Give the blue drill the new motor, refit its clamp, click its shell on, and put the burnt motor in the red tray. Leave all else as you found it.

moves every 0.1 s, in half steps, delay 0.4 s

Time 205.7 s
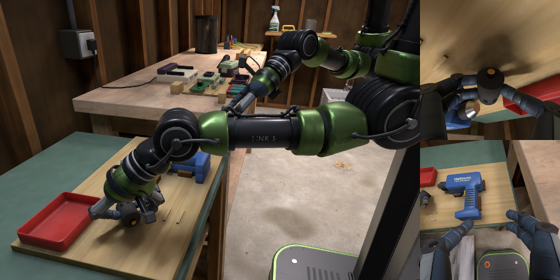C526 R517564418437576515524500597055t500463645i512536647m488535647e628538472 L460597358475591532416496446029t500522627i512476630m488477630e575538355

L383498490500458500500
L395498492500462500500
L415498492498468500500
L447496497498480500500
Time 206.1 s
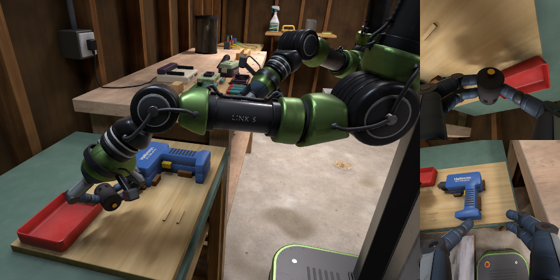C526 R517564418437576515524500597055t500463645i512536647m488535647e628538472 L449588357471591529424496435029t500522627i512476630m488477630e565536355

L475496498
R502500502
hold
hold
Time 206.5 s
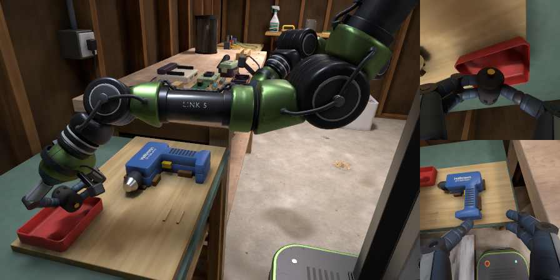C526 R517564418438577515524500597055t500463645i512536647m488535647e628538471 L429588355466591521442497419029t500522627i512476630m488477630e544528356

Lt500486493m500513494
L502506500500500502500
L504524499503504506500
L506540499503506506500
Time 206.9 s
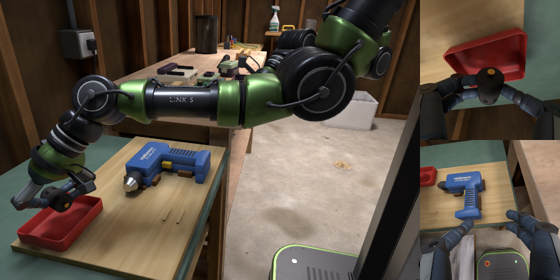C526 R517564418438577515524500597055t500463645i512536647m488535647e628538471 L427588355465592520444496418029t500522627i512476630m488477630e543528357

L508552499
L506548501
L504538501
L502524502
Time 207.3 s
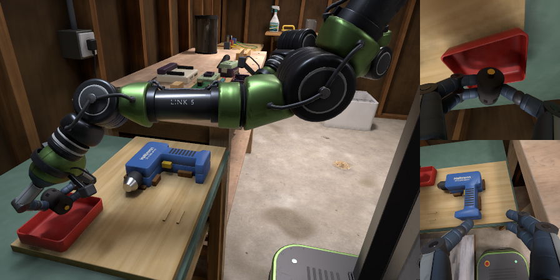C526 R517564418438577515524500597055t500463645i512536647m488535647e628538471 L427590355464591521443496418029t500522628i512476630m488477630e543528356

hold
hold
hold
hold
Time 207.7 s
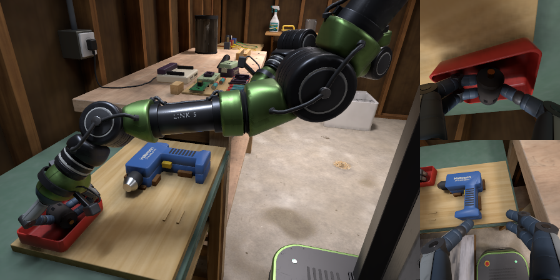C526 R517564418438577515524500597055t500463645i512536647m488535647e628538471 L428599355463590522441496419029t500522628i512476630m488477630e543527356

Lt500489496i500511495m500510496
Lt500496499i500504499m500504499
L502496500t500501500i500499500m500499500
L502492500t500502499i500498500m500498500
L502472502t500503499i500497500m500497500
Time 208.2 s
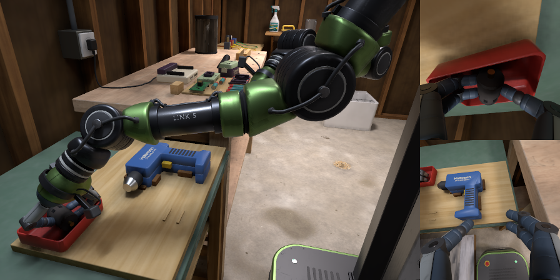C526 R517564418438577515524500597055t500463645i512536647m488535647e628538471 L428599355463590522441496419029t500522628i512476630m488477630e543527356

L504446501t500503500i500497500m500496500
L522418500i500497500
L544400496t500503501
L570398494
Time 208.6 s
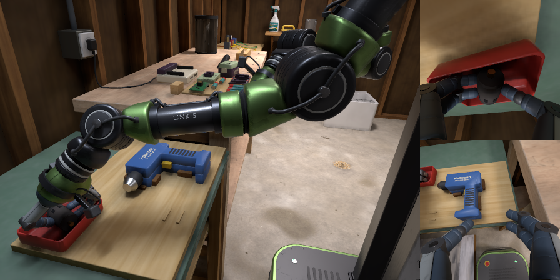C526 R517564418438577515524500597055t500463645i512536647m488535647e628538471 L428599355463590522442496419034t500525628i512474631m488475630e543527356

L584402491t500502501
L582420494
L568438494t500501501
L542462497502500500500
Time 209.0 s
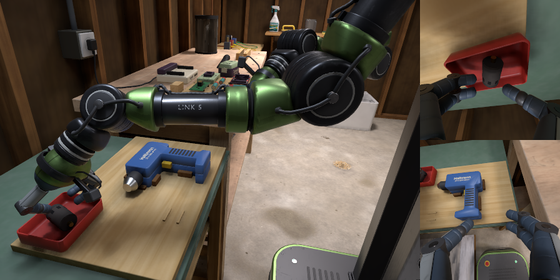C526 R516564418438577515524500597055t500463645i512536647m488535647e628538471 L430588355463590522442496419039t500528628i512471631m488472630e548530356

L522480498
hold
hold
hold
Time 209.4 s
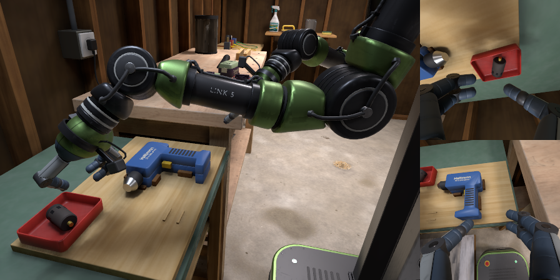C526 R517564418438577515524500597055t500463645i512536647m488535647e628538471 L444573353463590522442496419042t500530629i512471631m488471630e561535355

hold
hold
hold
hold
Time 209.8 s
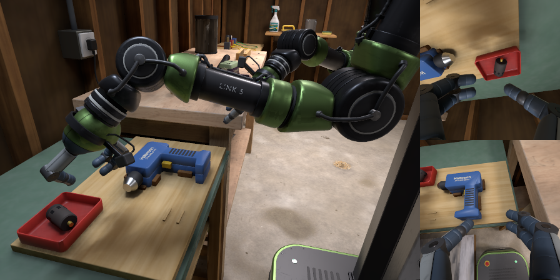C526 R517564418438577515524500597055t500463645i512536647m488535647e628538471 L446572353463590523442496419042t500530629i512471631m488471630e562535355

hold
hold
hold
hold
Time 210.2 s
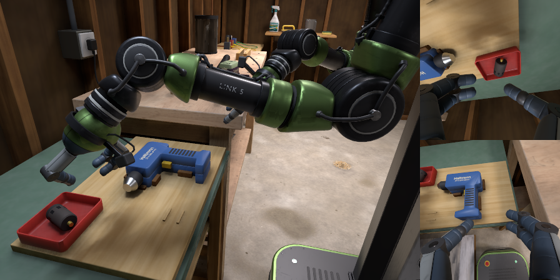C526 R517564418438577515524500597055t500463645i512536647m488535647e628538471 L446572353463590523442497419042t500530629i512471631m488471630e562535355

hold
hold
hold
hold
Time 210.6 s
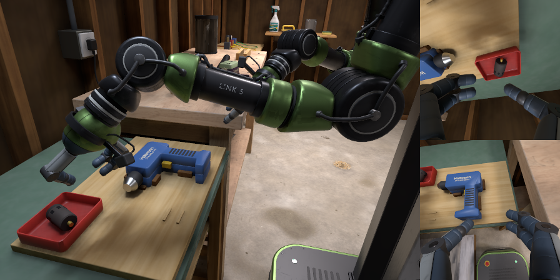C526 R517564418438577515524500597055t500463645i512536647m488535647e628538471 L446572353463590523442497419042t500530629i512471631m488471630e562535355

done
